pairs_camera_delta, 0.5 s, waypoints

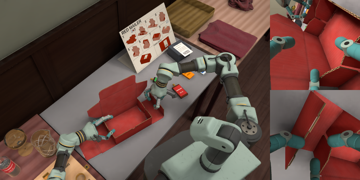R 107 71 1312, -18 68 71, -82 29 -49, 42, tips 0 -26 132, 26 15 133, -26 15 133. L -134 170 1212, 77 -33 55, 41 91 -3, 75, tips 0 45 146, 39 -23 147, -39 -23 147. Base. Camera 1185, 0 -59 -81

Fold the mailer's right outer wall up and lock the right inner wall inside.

R: position x=+51 y=-28 z=+18 rotation rx=-0.1 ry=-0.2 rz=+0.1 grip=+3 thumb thumb_x=+0 thumb_y=-4 thumb_z=+2 index index_x=+0 index_y=+0 index_z=+0 middle middle_x=+0 middle_y=+0 middle_z=+0 | L: position x=+0 y=+6 z=+7 rotation rx=-1.3 ry=+0.5 rz=-0.4 grip=+11 thumb thumb_x=+0 thumb_y=+3 thumb_z=+0 index index_x=+0 index_y=+0 index_z=+0 middle middle_x=-17 middle_y=+6 middle_z=-1 | base forward=+0 left=+0 turn_left=+0.0
